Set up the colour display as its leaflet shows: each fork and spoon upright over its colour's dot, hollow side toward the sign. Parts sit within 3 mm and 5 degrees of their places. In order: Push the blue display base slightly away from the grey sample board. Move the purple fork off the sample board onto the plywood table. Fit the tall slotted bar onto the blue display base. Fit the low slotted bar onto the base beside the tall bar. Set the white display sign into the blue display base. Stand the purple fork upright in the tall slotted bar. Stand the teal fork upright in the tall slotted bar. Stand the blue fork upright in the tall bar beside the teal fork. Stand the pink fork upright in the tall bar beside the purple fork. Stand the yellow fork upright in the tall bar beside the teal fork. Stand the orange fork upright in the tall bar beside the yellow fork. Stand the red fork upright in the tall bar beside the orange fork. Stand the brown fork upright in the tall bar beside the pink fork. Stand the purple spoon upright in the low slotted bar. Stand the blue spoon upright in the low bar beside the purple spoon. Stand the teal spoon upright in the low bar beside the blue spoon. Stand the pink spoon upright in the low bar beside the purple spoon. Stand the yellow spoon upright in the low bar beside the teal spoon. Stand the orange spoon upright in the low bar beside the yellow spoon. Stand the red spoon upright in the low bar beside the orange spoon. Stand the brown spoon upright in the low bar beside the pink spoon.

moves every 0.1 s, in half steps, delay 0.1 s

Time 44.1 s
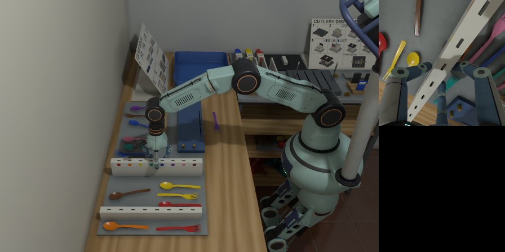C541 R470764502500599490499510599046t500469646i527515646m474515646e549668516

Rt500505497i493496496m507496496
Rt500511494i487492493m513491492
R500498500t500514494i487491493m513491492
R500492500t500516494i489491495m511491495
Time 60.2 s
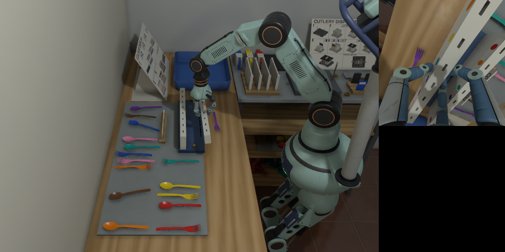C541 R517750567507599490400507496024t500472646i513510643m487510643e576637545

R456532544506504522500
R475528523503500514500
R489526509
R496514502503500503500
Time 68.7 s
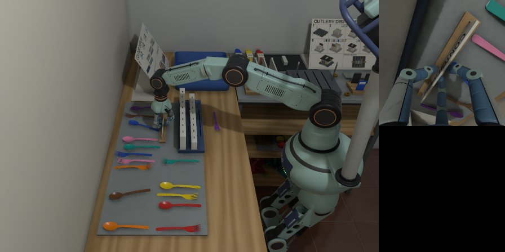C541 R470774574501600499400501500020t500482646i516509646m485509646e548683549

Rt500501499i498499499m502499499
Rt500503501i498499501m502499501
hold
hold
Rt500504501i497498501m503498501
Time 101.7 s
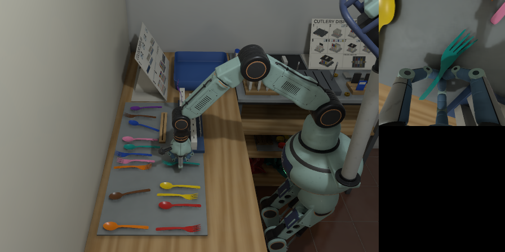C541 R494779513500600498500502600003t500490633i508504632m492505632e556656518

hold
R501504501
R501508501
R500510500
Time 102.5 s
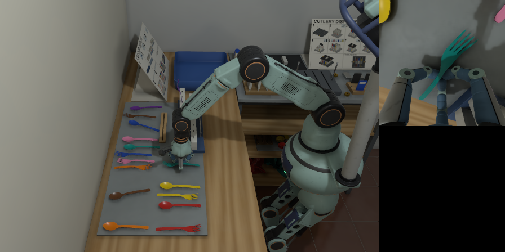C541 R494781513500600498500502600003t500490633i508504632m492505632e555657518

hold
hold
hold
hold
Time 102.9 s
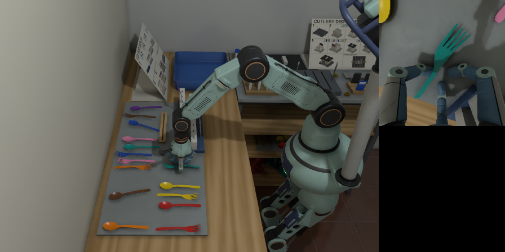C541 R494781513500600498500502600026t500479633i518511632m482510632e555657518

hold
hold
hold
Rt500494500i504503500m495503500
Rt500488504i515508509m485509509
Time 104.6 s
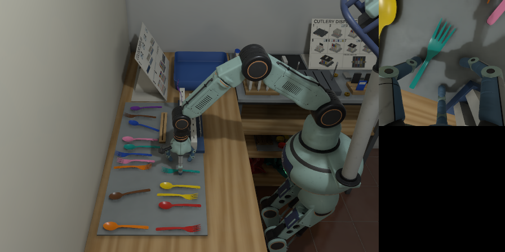C541 R494778513500600500500500600081t500447647i542524646m462522645e556655517

R504518501t500506500m489505502
R504512501m488506502
R504506501
R501502501t500501500i502501501m488506502
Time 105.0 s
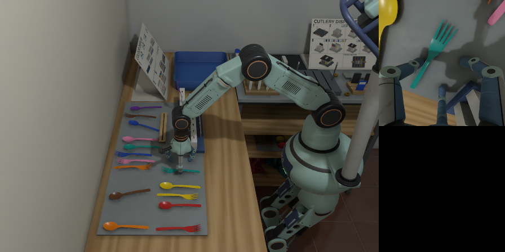C541 R494777513500600500500500600079t500451647i542525646m462523645e557655518

R501498501t500499500i501501501
R501498501t500498500i499500500m493503501
R500498500i498499500m499500500
Rm506497499
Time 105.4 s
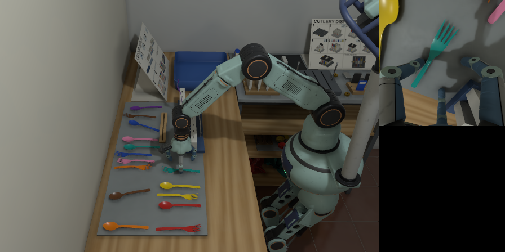C541 R494777513500600499500501600088t500452647i544525647m450529648e557655518

Rm508496499
hold
Rm504498500
Rm502499500
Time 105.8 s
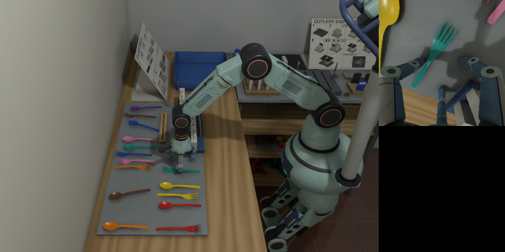C541 R494777513500600498500502600083t500451647i543525647m456525647e557655518

R500498500
R500488500
R501478501
R501482501
hold
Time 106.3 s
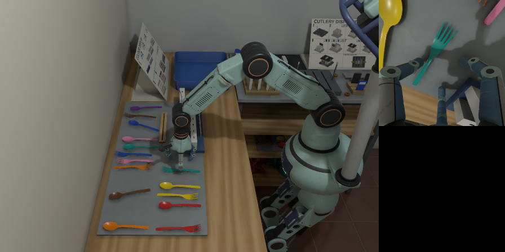C541 R494774513500600498500502600082t500451647i543525647m458524647e558653518

hold
hold
hold
R501502484497504500500t500509495i490494492m510494492
R502506469494506500500t500512492
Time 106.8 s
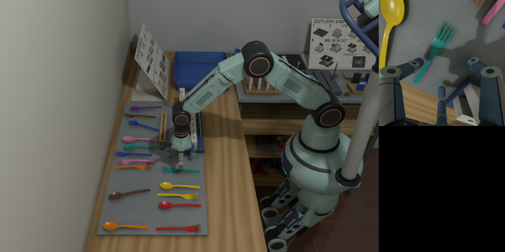C541 R494773513500600498500502600082t500451647i543525647m458524647e558653518

R500508465494506500500t500512490i489494489m511494489
R500508470497506500500t500513490i489494491m511494491
R501504482497504500500t500510493i490494494m510494494
Ri491494497m509495497
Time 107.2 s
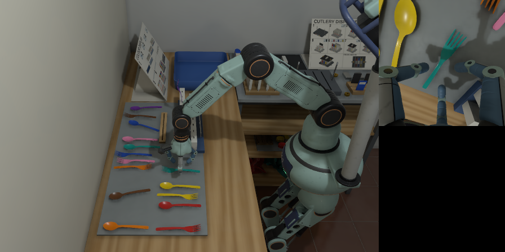C541 R494774507500600495504505600055t500464638i531518637m469518637e558653516

Ri494497499
Rt500502500i496498499m504498499
Rt500503500
Rt500500501
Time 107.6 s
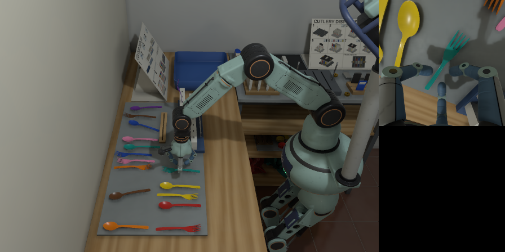C541 R494775505500600494505506600034t500473633i520512633m479512633e558653516

Rt500500499i496497498m504497498
Rt500503500i499499500m501500500
R500504500t500503499i498499499m502499499
R500512500t500504500i501501501m499501501
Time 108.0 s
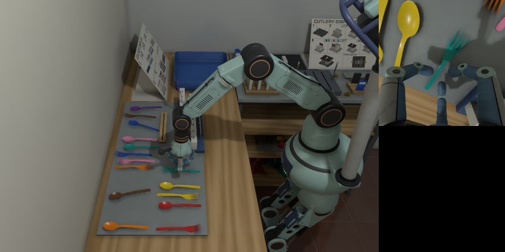C541 R494775505500600494505506600030t500474633i518510632m482510632e558653516

R500520500
R500522500
R500520500
R500516500
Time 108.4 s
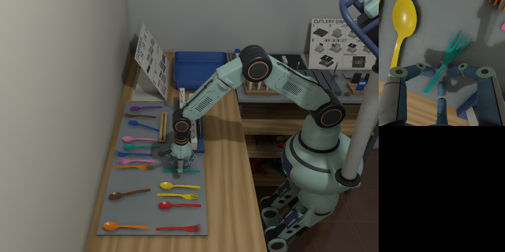C541 R494778505500600494505506600027t500478632i519511632m481511632e557655515

R500510500
R500508500
R500506500
hold
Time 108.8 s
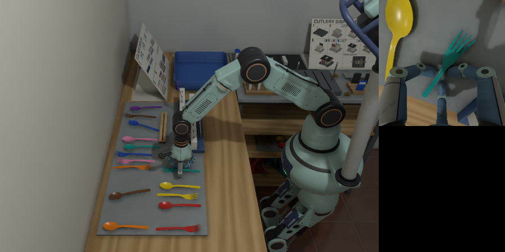C541 R494781506500600494505506600027t500478632i519511632m481511632e556657515

hold
Ri501500500
hold
hold
Rt500505500i496498500m504498500
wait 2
Rt500504500i496498500m504498500
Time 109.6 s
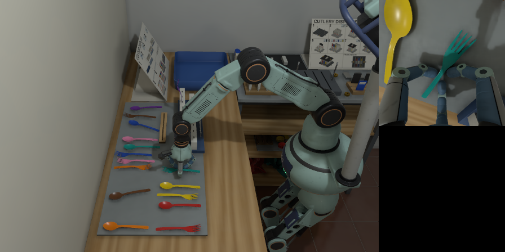C541 R494781506500600494505506600020t500482632i516509632m484509632e555657515

Ri496498500m504498500
Rt500504500i496498500m504498500
Rt500499500i496498500m504497500
Ri496497500m504497500
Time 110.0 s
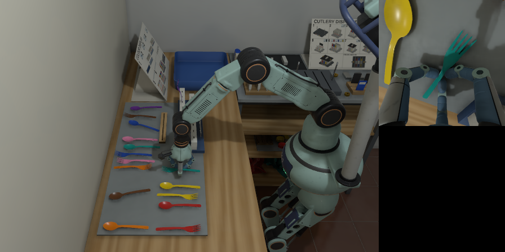C541 R494781506500600494505506600013t500485633i512508632m488508632e555657515

Rt500501499i500499500m500499500
Rt500504498i498498498m502498498
Rt500506497i496497496m504497496
Rt500507496i495496495m505496495
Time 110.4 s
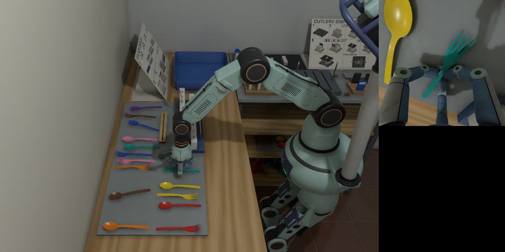C541 R494781505500600494505506600010t500485633i510506632m490506632e555657515

Rt500506497
Rt500506497i496497497m504496497
hold
hold
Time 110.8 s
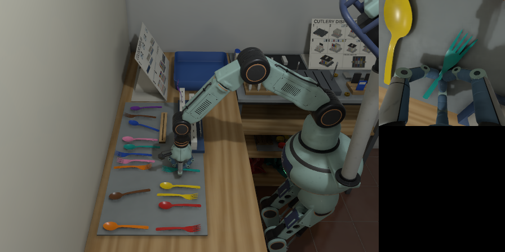C541 R494781505500600494505506600006t500486632i507506629m492506630e555657515

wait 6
R501498501
R501494501
R500488500
R500482500
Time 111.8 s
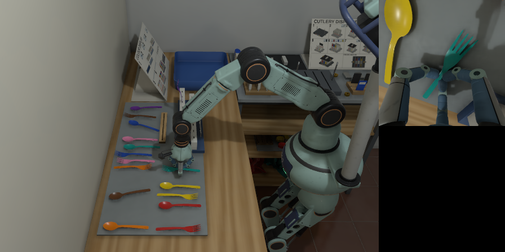C541 R494781506500600494505506600006t500486632i507506630m493506630e556657515

R500478500
R500476500
R500482500
R500492500
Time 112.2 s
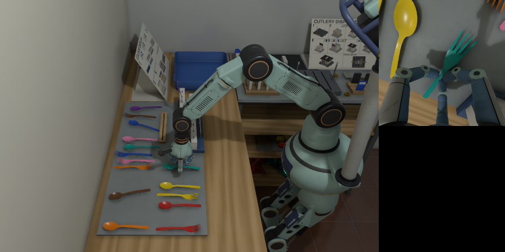C541 R494776506500600494505506600006t500486632i507506629m493506630e557654516

hold
hold
R497482500501500501500
R494464503502498504500
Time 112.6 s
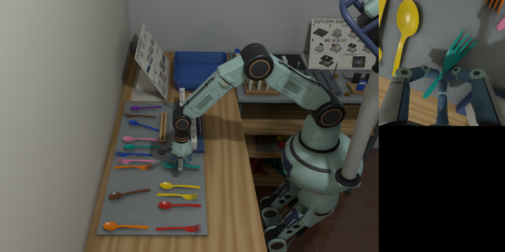C541 R494775506500600494505506600006t500486632i507506629m493506630e558654516

R482454511503492517500
R464454521505486532500
R447450527507480548500
R437446532510476559500
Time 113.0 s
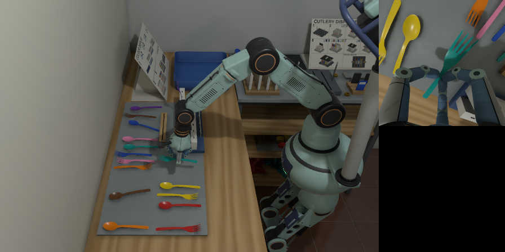C541 R489766508487599497499503600006t500486632i507506629m493506630e563647517

R439444536511474565500
R448444541512476566500
R457444555514478567500
R471444569515480569500
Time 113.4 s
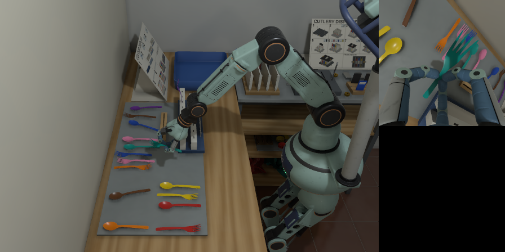C541 R477756515450586498483492598006t500486632i507506629m493506630e570639520

R493442595518482569500
R515442610518484563500
R535444618510486553500
R551448619497490544500
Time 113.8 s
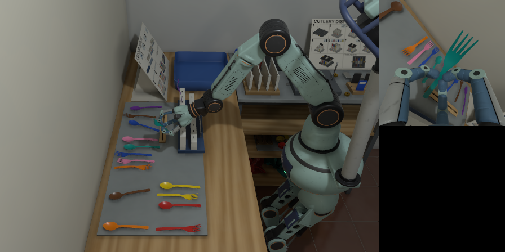C541 R473740535412548496479468592006t500486632i507506629m493506630e573637530

R563456620479494535500
R569466614465498525500
R564478601458502513500
R554490586456502506500
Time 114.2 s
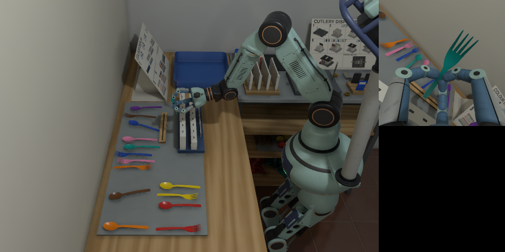C541 R486730559403522488482474595006t500486632i507506629m493506630e578637547

R533504564463502504500
R513518542475502501500
R494528519486502500500
R482530502
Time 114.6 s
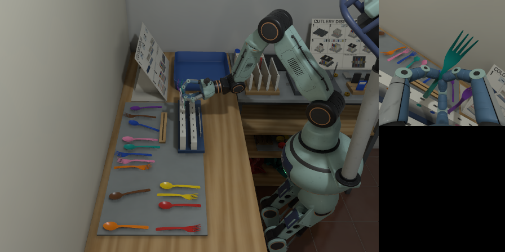C541 R494730574402516484484500599006t500486632i507506629m493506630e580640558

R484520499
hold
R500500500
R500500500499500499500
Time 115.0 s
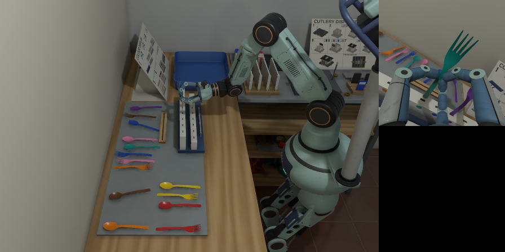C541 R491734574402515485485502599006t500486632i507506629m493506630e576644560

hold
R500500500
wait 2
R500502500
R500508500
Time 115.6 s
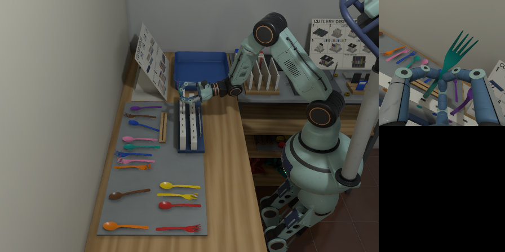C541 R491734574402515484485503599006t500486632i507506629m493506630e576644560

R501510501
R501508501
R500506500
R500504500
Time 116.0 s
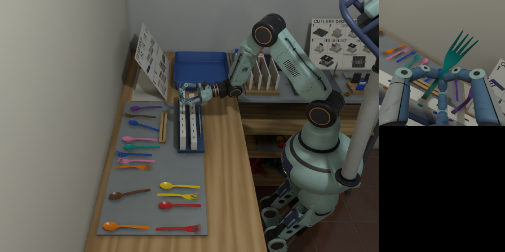C541 R491736574402515484485503599006t500486632i507506629m493506630e576645561

R500504500
R500504500
R500504500
R500506500
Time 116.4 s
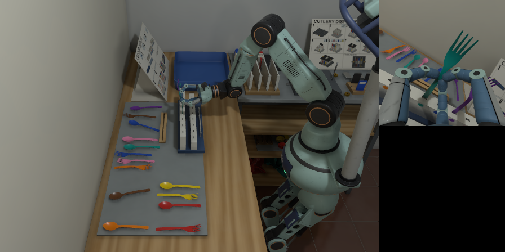C541 R491736574402515484485503599006t500486632i507506629m493506630e575646561

R500506500
R500508500
R500510500500498500500
R500512500
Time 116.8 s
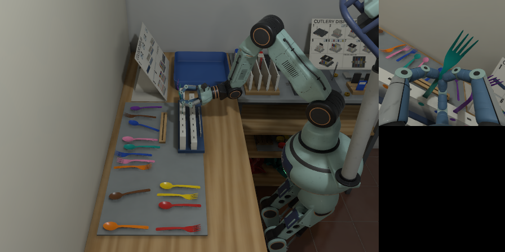C541 R491738574402515484484503599006t500486632i507506629m493506630e574647562

R500512500
R499512499
R499512499
R500512500500498500500
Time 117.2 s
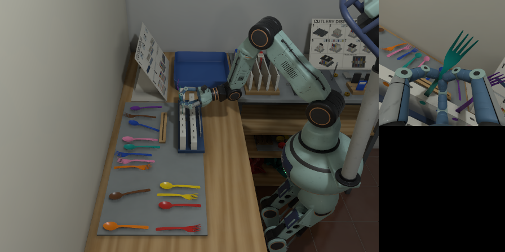C541 R491740574403515484484503599006t500486632i507506629m493506630e573649563

R500510500
R499510501
R500512500499500499500
R500512500
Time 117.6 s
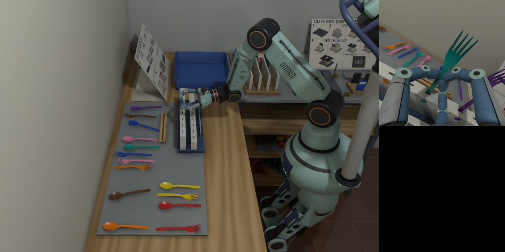C541 R491743574403515483483503598006t500486632i507506629m493506630e572651564

R500508500
R500504500
R500504500
hold
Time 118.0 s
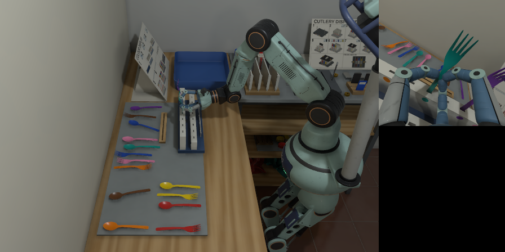C541 R491745574403516483483503598006t500486632i507506629m493506630e571652565

R500502500
R500502500
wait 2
Rm503497498
Rt500504498i500498500m501498499
Rt500499499i505501502m496501501
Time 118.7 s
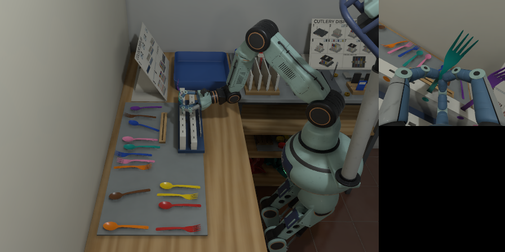C541 R491745574403516483483503598006t500486632i507506629m493506630e571653565

Rt500495500i509503503m491503502
Rt500495500i510503502m491503502
Rt500495500i509503502m491503502
Rt500498500i504502501m496502501
